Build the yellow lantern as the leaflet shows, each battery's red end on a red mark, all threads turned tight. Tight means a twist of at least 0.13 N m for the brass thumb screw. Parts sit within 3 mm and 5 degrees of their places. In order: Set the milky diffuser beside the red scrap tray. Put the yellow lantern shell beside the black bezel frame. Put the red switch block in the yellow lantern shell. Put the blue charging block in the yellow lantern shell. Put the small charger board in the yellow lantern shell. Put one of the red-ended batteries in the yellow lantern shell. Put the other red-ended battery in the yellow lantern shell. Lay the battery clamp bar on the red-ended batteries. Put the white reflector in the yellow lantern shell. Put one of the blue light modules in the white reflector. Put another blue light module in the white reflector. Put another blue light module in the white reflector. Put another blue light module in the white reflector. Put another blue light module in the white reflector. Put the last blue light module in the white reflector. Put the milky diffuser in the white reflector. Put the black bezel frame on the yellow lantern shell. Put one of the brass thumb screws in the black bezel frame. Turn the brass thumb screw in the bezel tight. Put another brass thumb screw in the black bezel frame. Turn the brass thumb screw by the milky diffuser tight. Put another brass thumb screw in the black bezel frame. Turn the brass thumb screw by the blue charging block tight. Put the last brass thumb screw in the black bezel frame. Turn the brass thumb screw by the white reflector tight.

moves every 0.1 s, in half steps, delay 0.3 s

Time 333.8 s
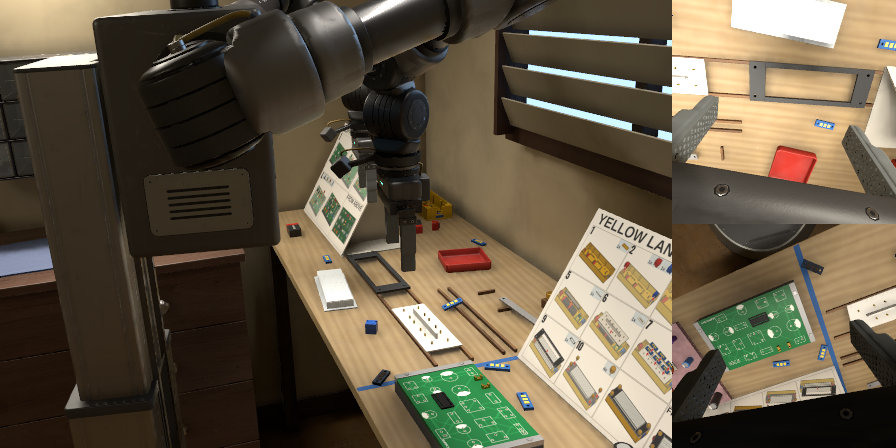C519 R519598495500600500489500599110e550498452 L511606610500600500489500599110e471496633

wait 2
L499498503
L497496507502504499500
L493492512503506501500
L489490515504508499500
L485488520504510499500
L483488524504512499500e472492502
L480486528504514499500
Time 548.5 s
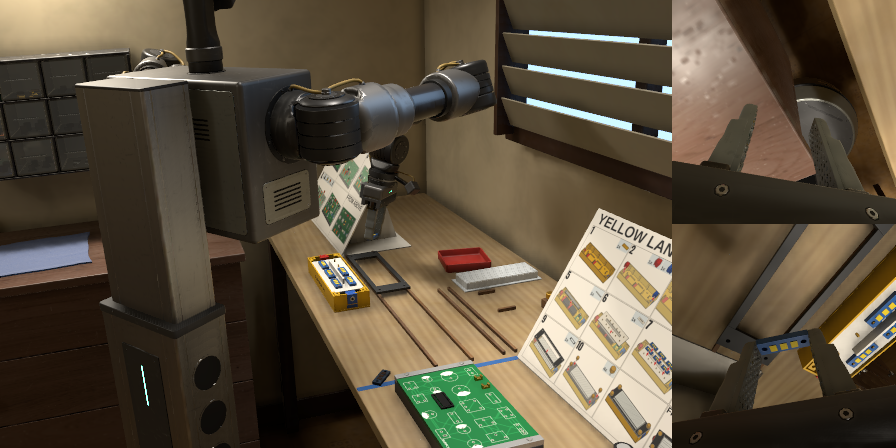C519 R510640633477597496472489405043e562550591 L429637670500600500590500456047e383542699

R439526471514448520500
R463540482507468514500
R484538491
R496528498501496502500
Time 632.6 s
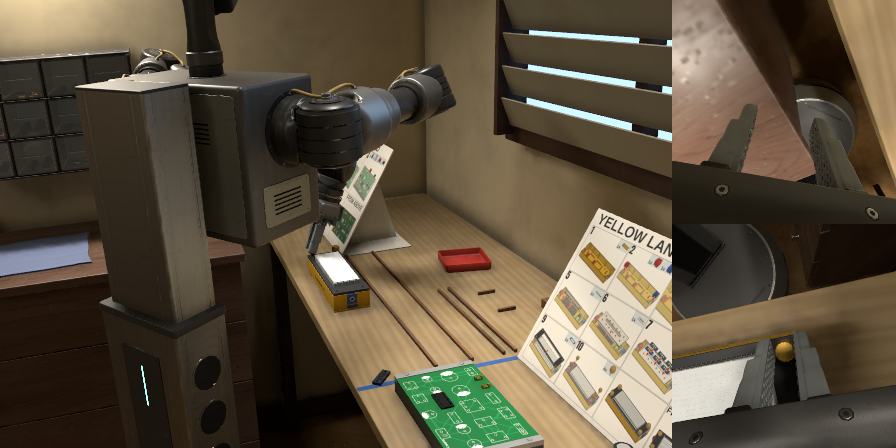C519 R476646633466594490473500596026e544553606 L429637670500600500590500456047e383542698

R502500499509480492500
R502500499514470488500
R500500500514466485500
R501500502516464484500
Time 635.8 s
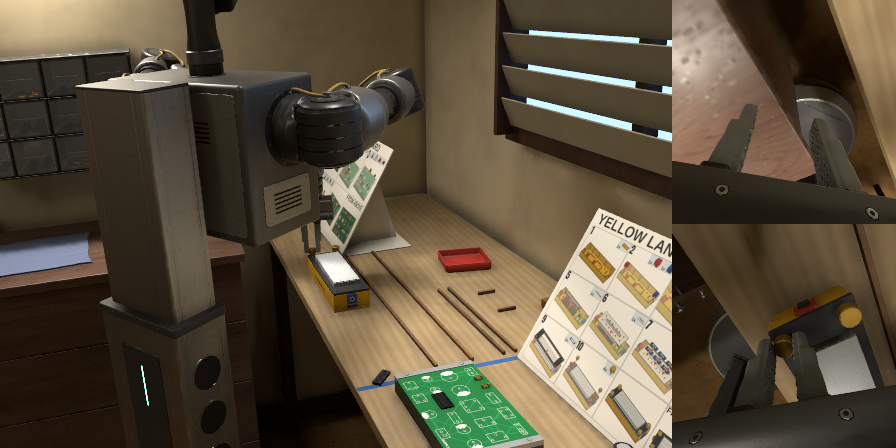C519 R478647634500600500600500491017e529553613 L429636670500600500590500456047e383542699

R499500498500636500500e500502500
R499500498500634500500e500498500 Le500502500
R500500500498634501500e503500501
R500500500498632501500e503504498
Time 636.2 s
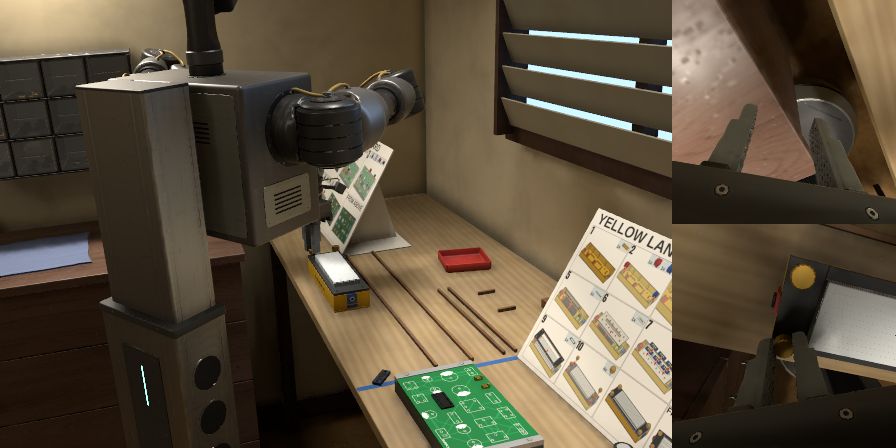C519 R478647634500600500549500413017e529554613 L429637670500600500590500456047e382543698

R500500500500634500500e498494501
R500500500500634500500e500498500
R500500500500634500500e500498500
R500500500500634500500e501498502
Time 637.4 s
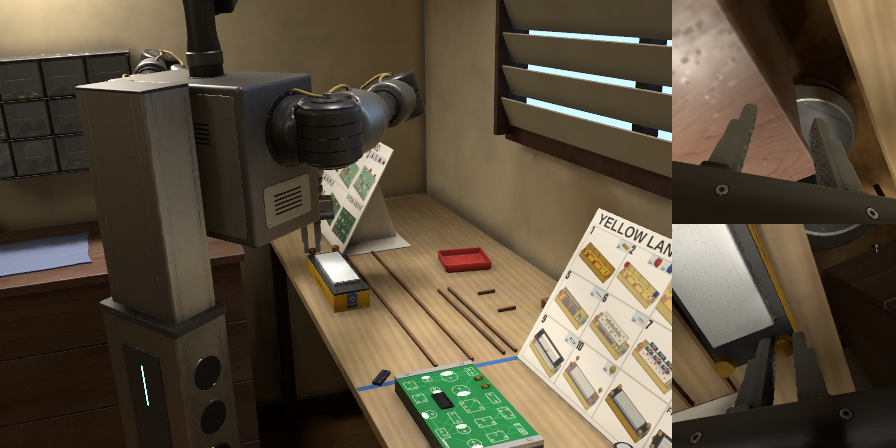C519 R478647634500600500401500490017e529555613 L429637670500600500590500456047e382543698

hold
hold
R500500500500488500500
R500498500500446500500e498482504
R502498499500402500500
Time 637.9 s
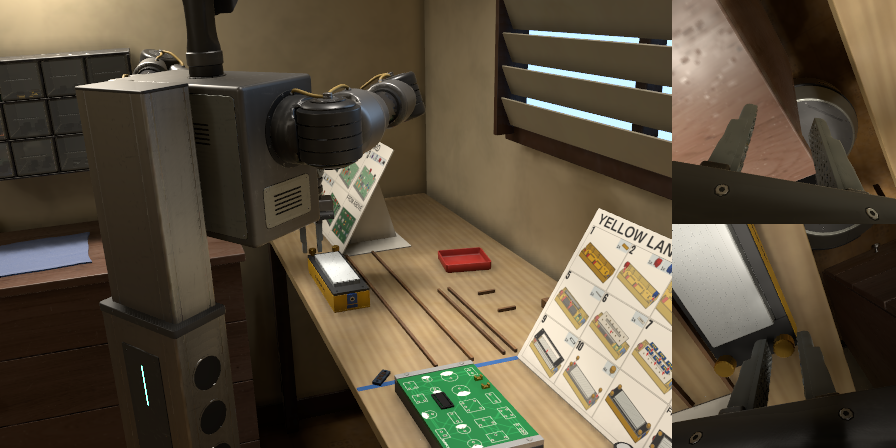C519 R478647634500600500401500490024e529556613 L429637670500600500590500456047e382543698

R501498497500374500500
R499500498500368500500e488468503
R500500500500366500500
R500500500500366500500
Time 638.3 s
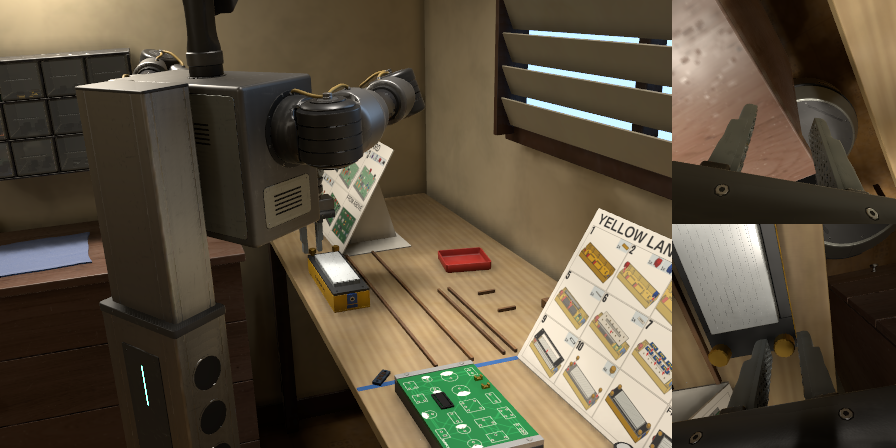C519 R478647634500600500408500461024e529553613 L429637670500600500590500456047e382543698

R500500500500366500500e485468503
R500498500500368500500
R500498500500366500500
R499500498500366500500e491488501
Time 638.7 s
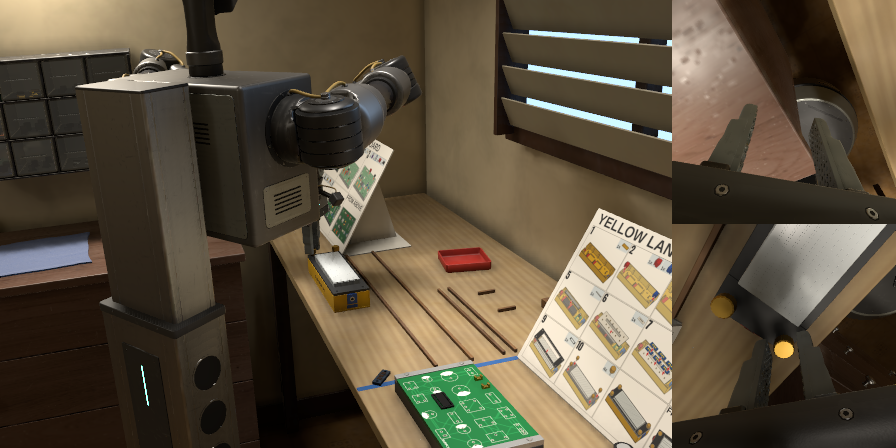C519 R478647633500600500469500405024e527548614 L429637670500600500590500456047e382543699

R500500500501368502500
R502500499501366502500e502498499
R502498499500366500500e502496499
R500500500500366500500
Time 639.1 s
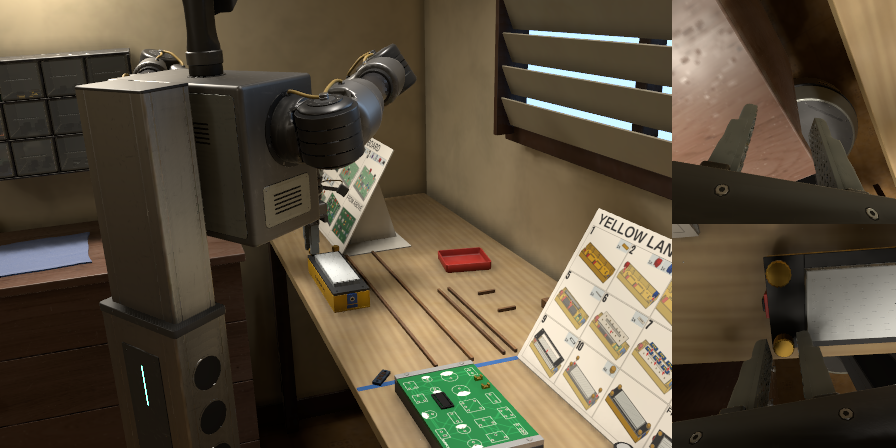C519 R477647633500600500561500420024e524542614 L429637670500600500590500456047e382543699

R498500501500368500500e500500500
R500498500500368500500
R499500498500366500500e503508501
R502500499501364502500
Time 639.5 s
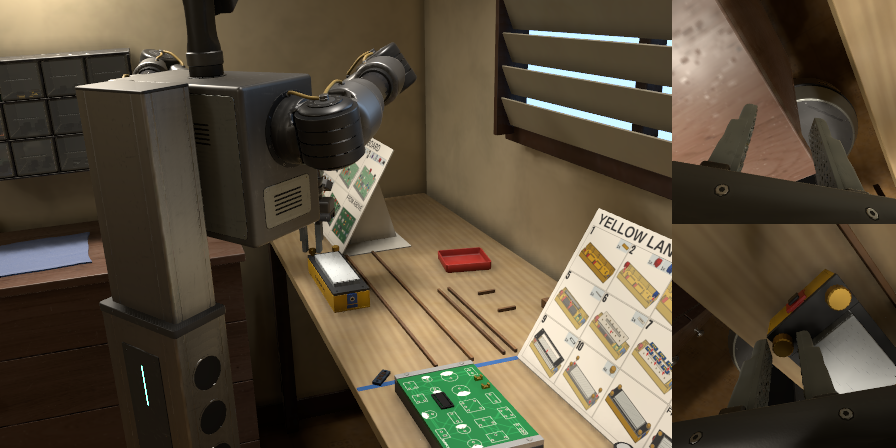C519 R478647634500600500600500494024e523541614 L429637670500600500590500456047e382543698

R500500500501366502500e509512499
R503498501503366501500
R500500500502366499500e504504499
R500500500502366499500e496496501
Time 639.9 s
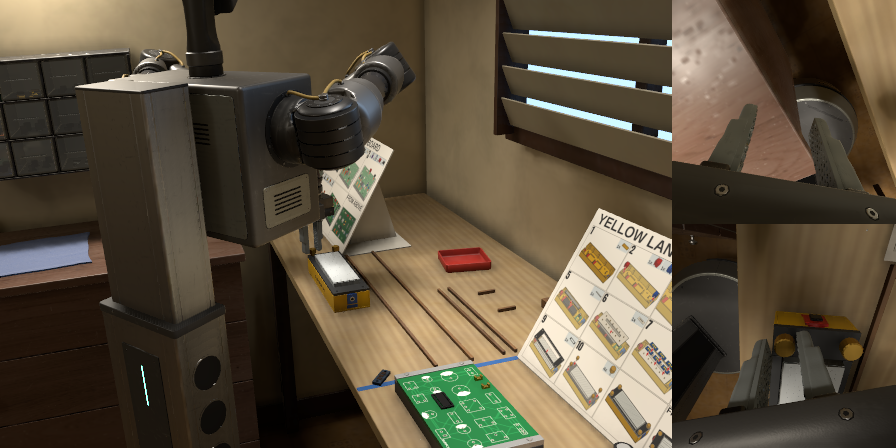C519 R477647633500600500577500564024e524542614 L429637670500600500590500456047e382543699

R499500498500366500500e496498501
R500498500500366500500e500500500
R500500500500368500500
R500500500500378500476
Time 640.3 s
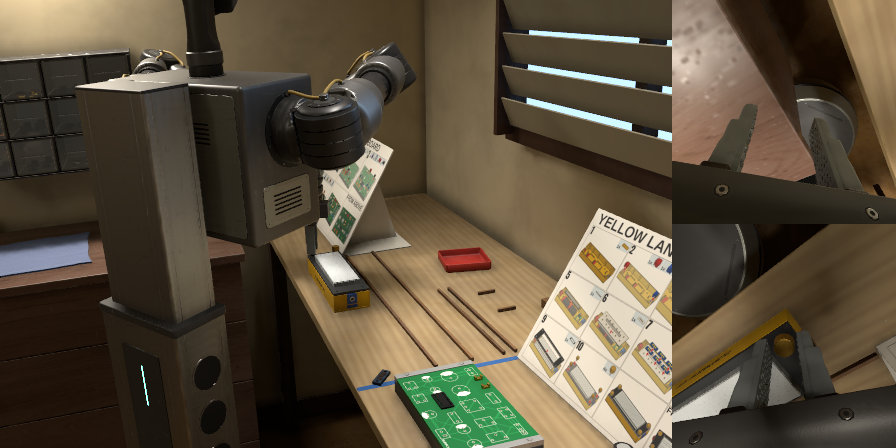C519 R478647633500600500490500600024e524541614 L429637670500600500590500456047e382543698

R500500500500418500500
hold
R500500500500492500500
R500500500500510500500
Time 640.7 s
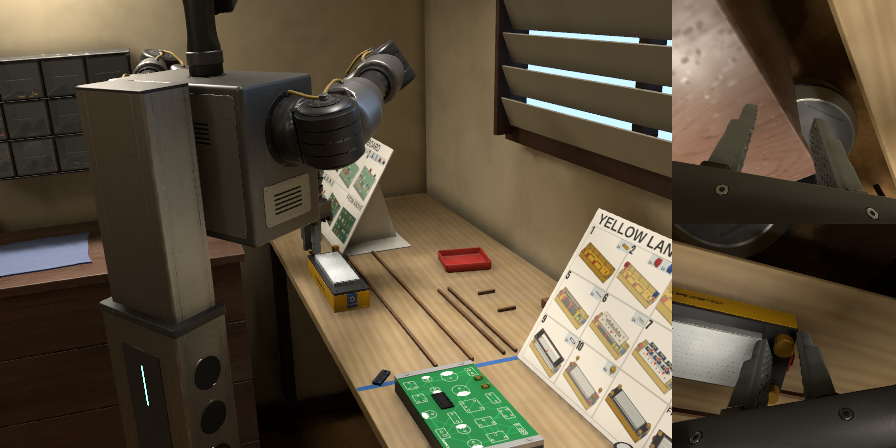C519 R478647634500600500426500567024e523540614 L429637670500600500590500456047e382543699

R500500500500552500500
R500500500500598500500
R500500500500628500500
R500500500500632500500
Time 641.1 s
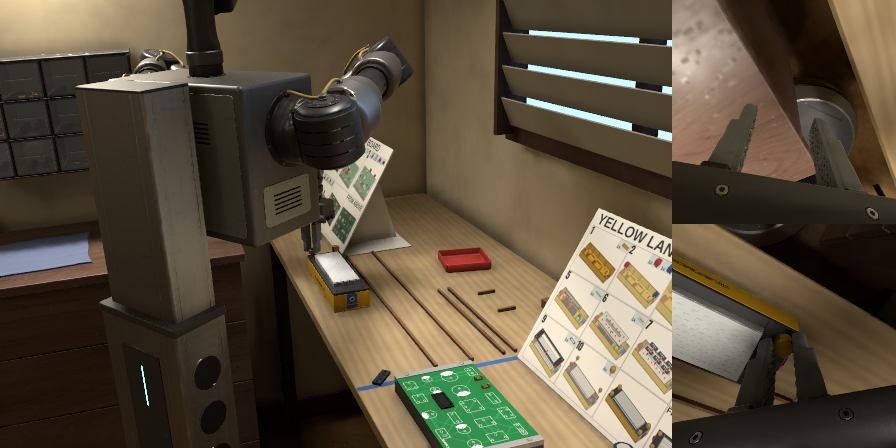C519 R478647634500600500417500556016e522539614 L429637670500600500590500456047e382543699

R500500500500632500500
R500500500500632500500
R500500500500634500500
R500500500501634502500
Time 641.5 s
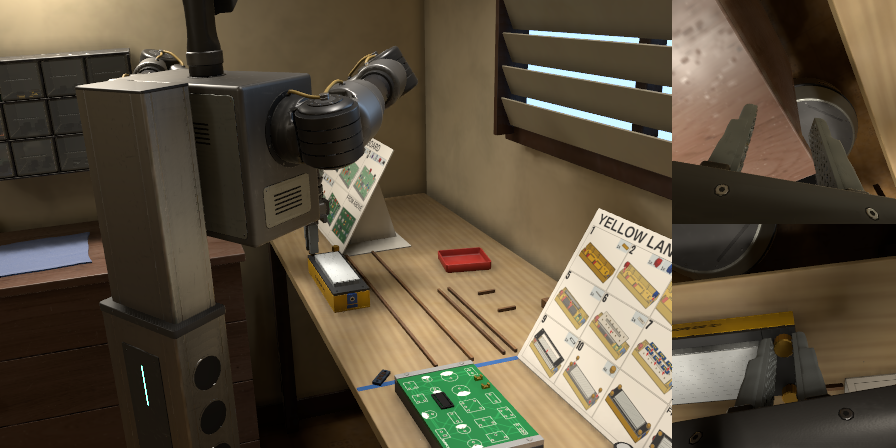C519 R478647634500600500473500596016e525544614 L429637670500600500590500456047e382543699

R500500500501634502500
R499500498500634500500
R499500498498634501500e503504501
R499500498498634501500
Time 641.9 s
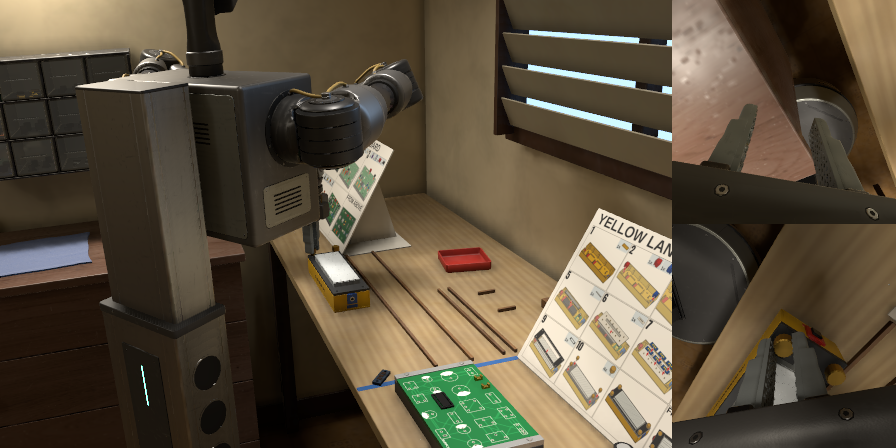C519 R478647634500600500555500584016e528551613 L429637670500600500590500456047e382543699

R499500498500632500500e500496500 Le500500500
R499500498500632500500e498496501
R499500498500632500500
R499500498498632501500e500496500
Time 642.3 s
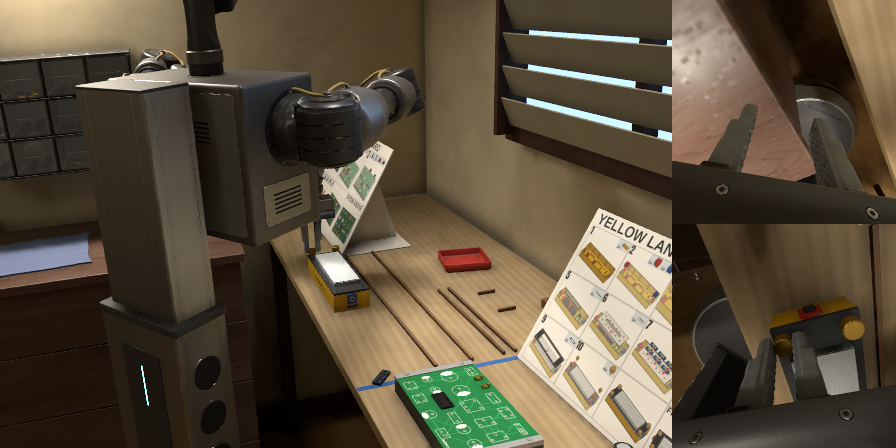C519 R478647634500600500600500501016e529554613 L429637670500600500590500456047e383542699

R499500498498634501500e500500500
R500500500498634501500
R500500500500634500500e500500500
R500500500500632500500e498498501
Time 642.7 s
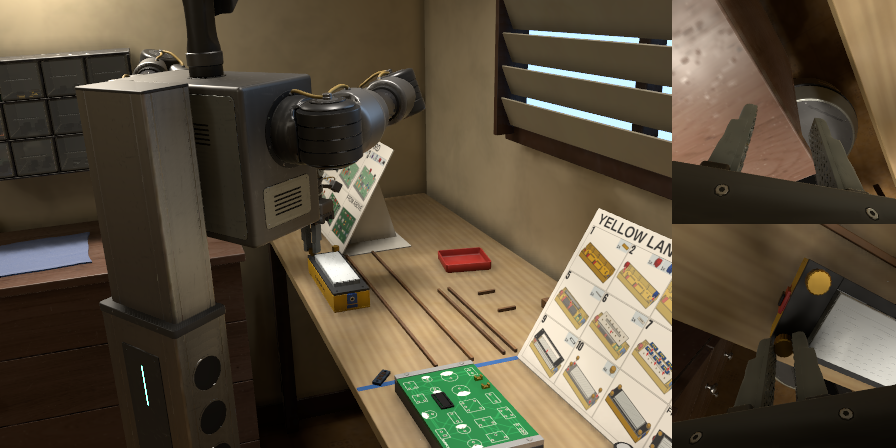C519 R478647634500600500566500425016e529553613 L429637670500600500590500456047e382543698

R500500500500634500500e498494501
R500500500498634501500e503500501
R500500500498634501500
R500500500498632501500e500494500
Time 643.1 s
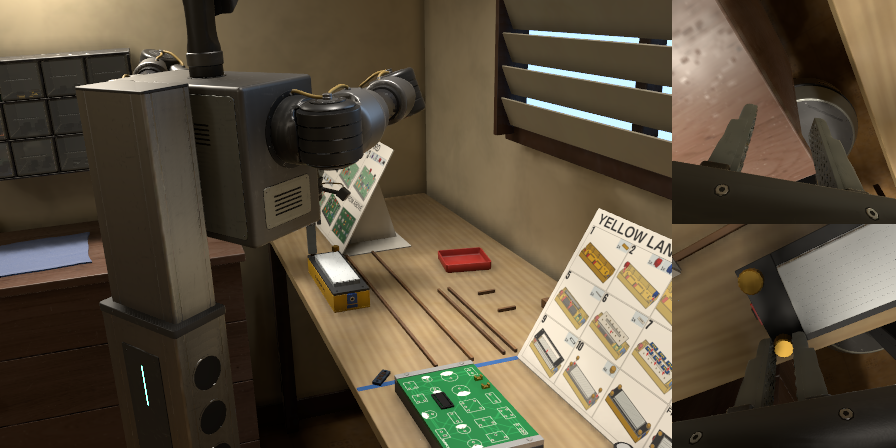C519 R478647634500600500487500401016e529554613 L429636670500600500590500456047e382542698

R500500500500634500500
R500500500500624500500e501504502
R500500500500582500500
R500500500500536500500
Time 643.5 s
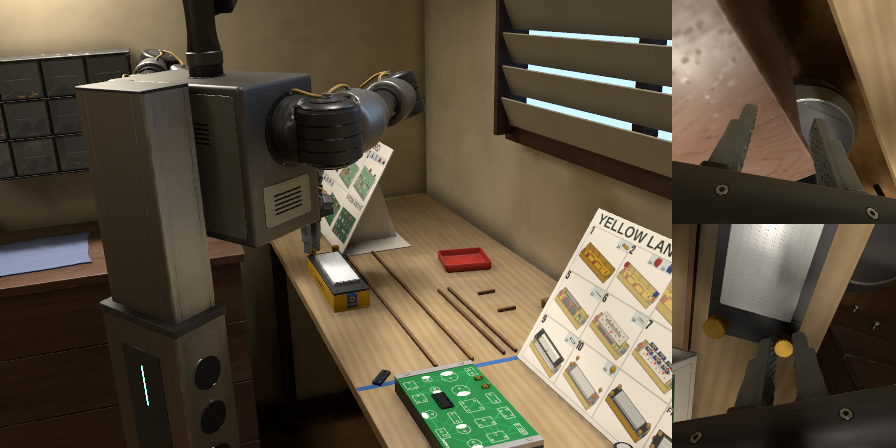C519 R478647634500600500416500445016e529553613 L429637670500600500590500456047e382543698

hold
hold
R500500500500500500510
R500500500500500500508
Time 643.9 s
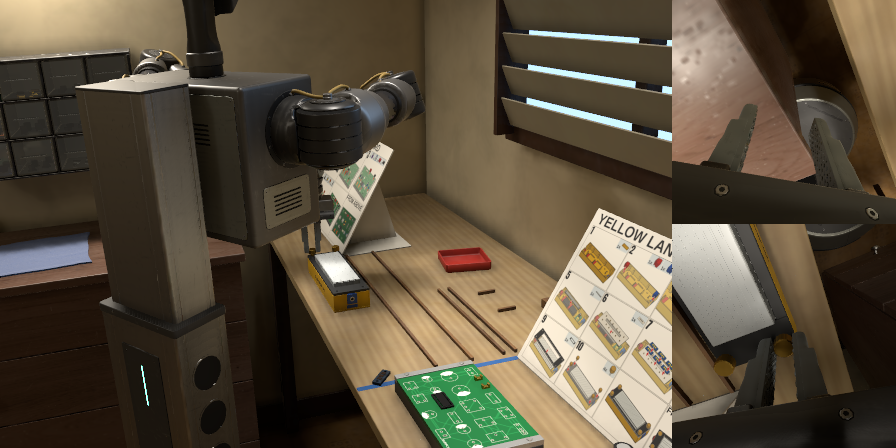C519 R478647634500600500401500489016e529555613 L429637670500600500590500456047e382543698

hold
hold
hold
R501500497500470500500
R501500497500424500500
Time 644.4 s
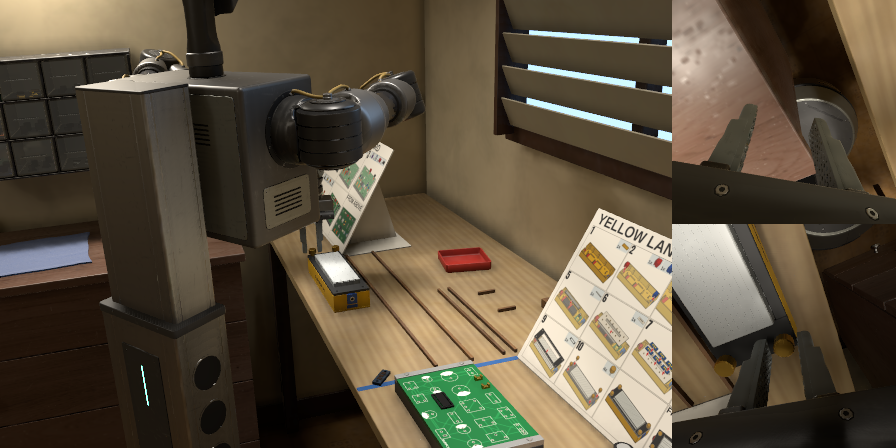C519 R478647634500600500401500490024e529555613 L429637670500600500590500456047e382543698

R500498500500384500500e495472503
R500498500500370500500
R500500500500366500500
R500500500500366500500e488466503
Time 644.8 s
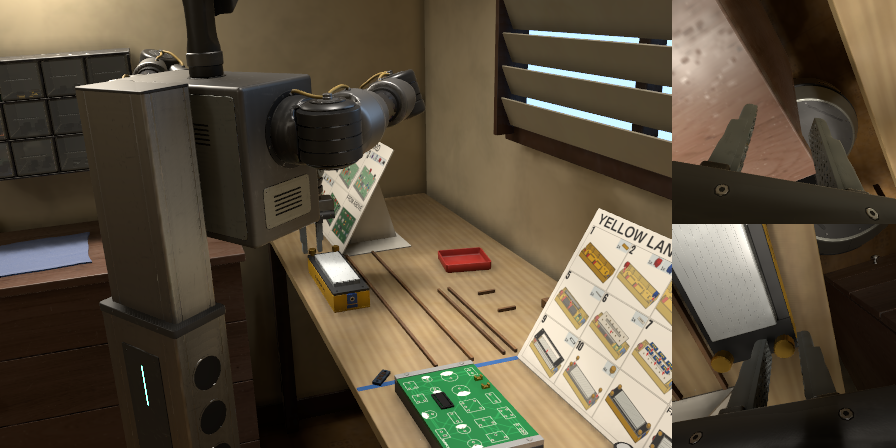C519 R478647633500600500408500462024e529553613 L429637670500600500590500456047e382543698

R500500500500366500500
R500498500500366500500
R499500498500366500500
R500498500501368502500e486464500
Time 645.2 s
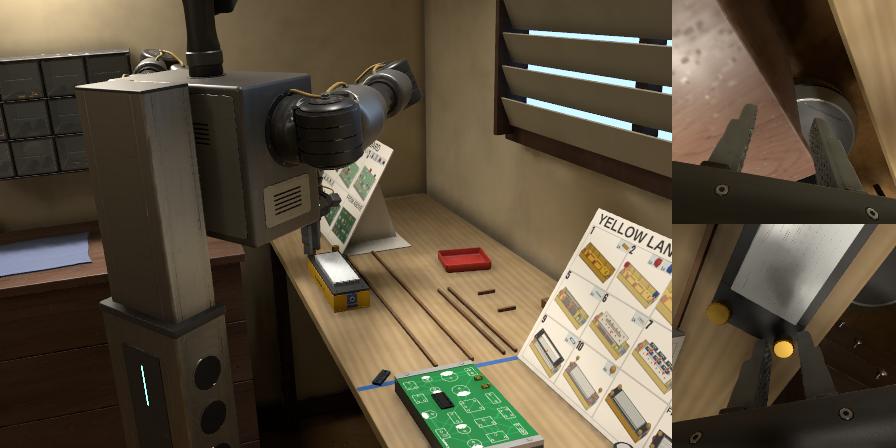C519 R478647634500600500469500405024e526547614 L429637670500600500590500456047e383542699

R502500499501368502500e494482499
R502500499502368499500
R500500500500366500500e503506501
R500498500500366500500
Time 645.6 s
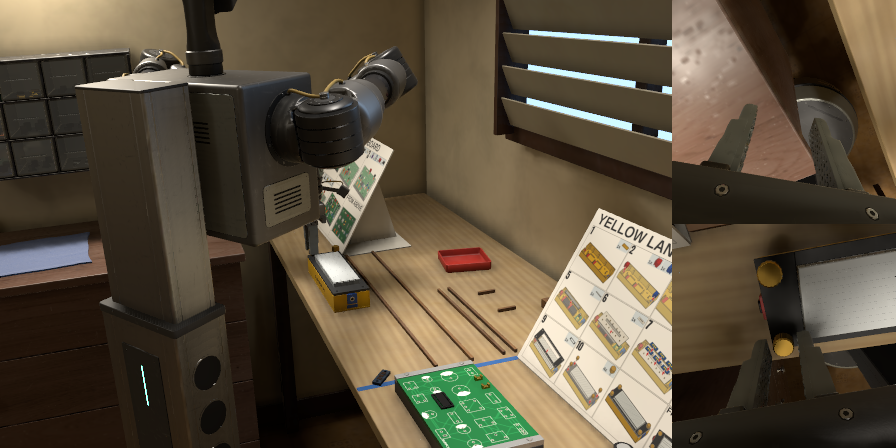C519 R478647634500600500552500415024e524542614 L429637670500600500590500456047e382543698

R500500500500366500500e509506499
R500500500503366501500e502500499
R500500500500366500500e500502500
R500498500500366500500e500500500
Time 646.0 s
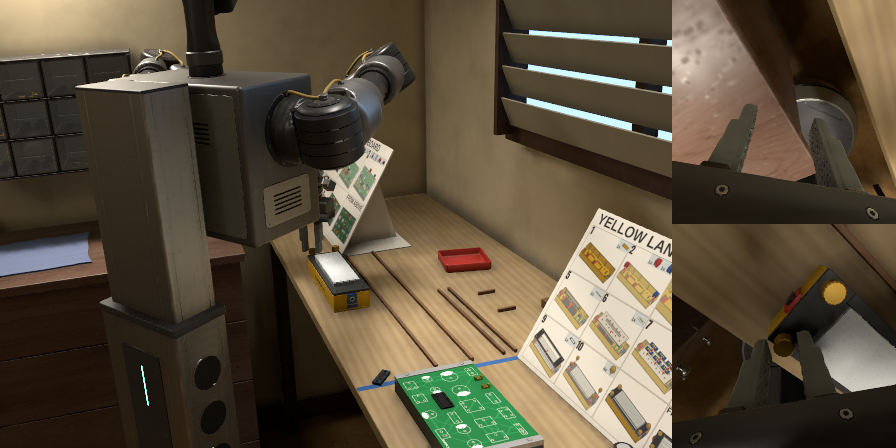C519 R478647634500600500599500483024e523541614 L429637670500600500590500456047e382542699

R500498500500366500500
R499500498501366502500e506502498
R502500499500364500500
R501500497500366500500e504506499
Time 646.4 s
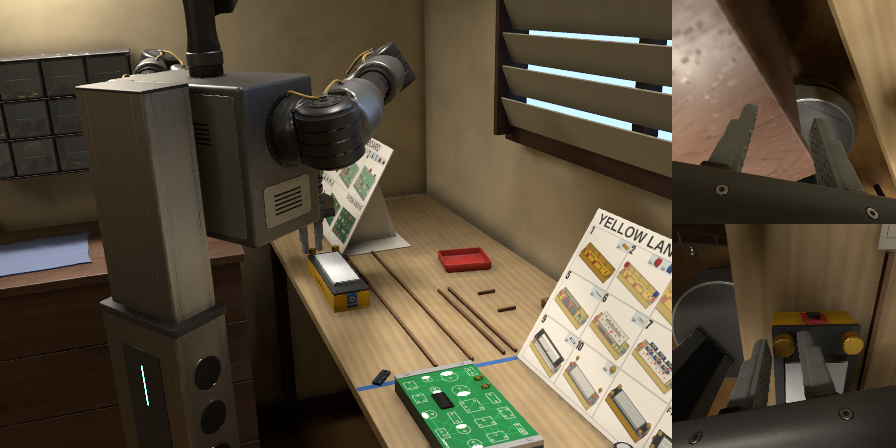C519 R478647634500600500577500564024e524542614 L429636670500600500590500456047e382543698

R500500500502366499500
R500500500500366500500e507512500
R501500502500366500500
R500500500500368500476
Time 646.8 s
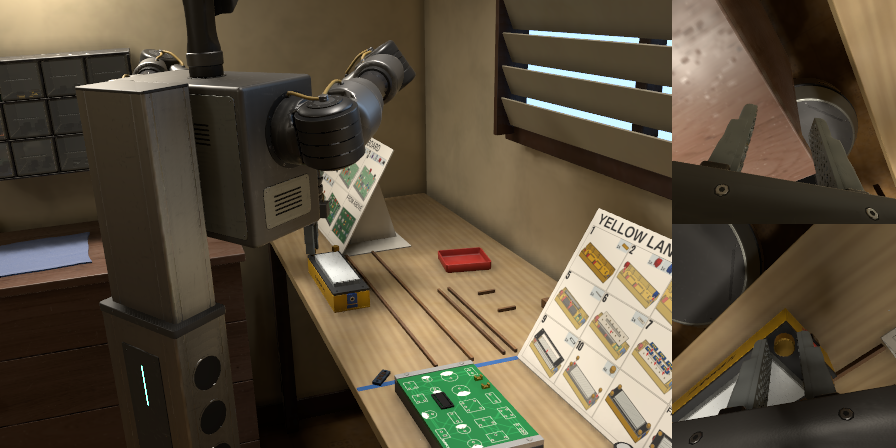C519 R478647633500600500501500600024e524541614 L429637670500600500590500456047e382543698

R500500500500398500500
R499500498500442500500
hold
hold
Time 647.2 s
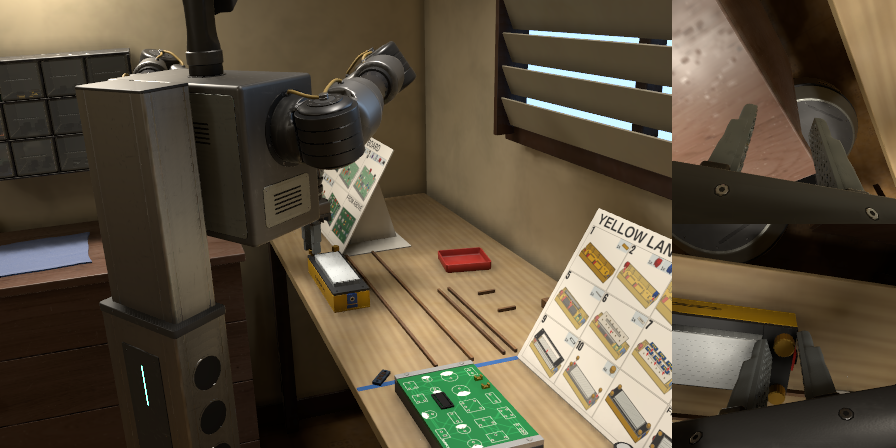C519 R478647634500600500433500574024e523541614 L429637670500600500590500456047e382542699

R500500500500530500500
R500500500500578500500
R500500500500616500500
R500500500500632500500
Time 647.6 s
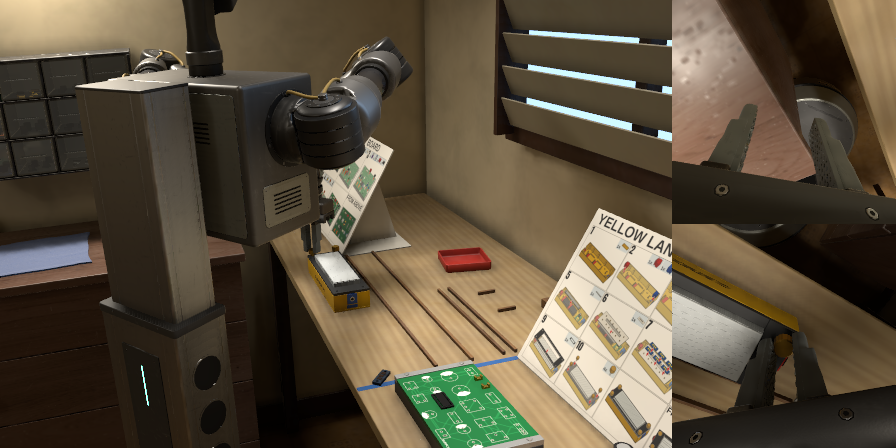C519 R478647634500600500416500555016e522539614 L429637670500600500590500456047e382542699

R500500500500632500500
R500500500500634500500
R500500500501634502500
R500500500501632502500
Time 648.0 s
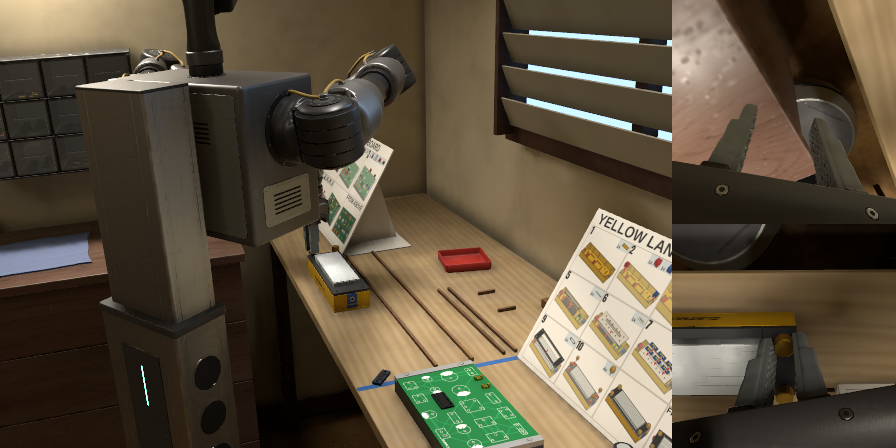C519 R478647634500600500473500596016e525545614 L429637670500600500590500456047e382542699

R500500500501634502500
R499498498500632500500
R499500498498634501500e506518498 Le502500499
R499500498498634501500e503502501
